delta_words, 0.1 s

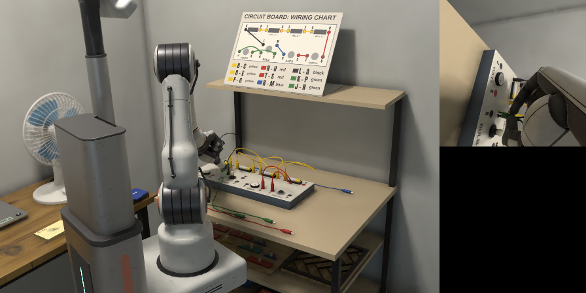R -17 691 1696, 67 71 24, -34 0 94, 0, tips 24 52 155, 26 78 157, 10 64 89, -14 61 80, -31 59 73. Camera 1519, -2 34 94, 100 5 0

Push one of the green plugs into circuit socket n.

R right 0 tipaway 0t501505498i501495498m500501499r500500500l501500500
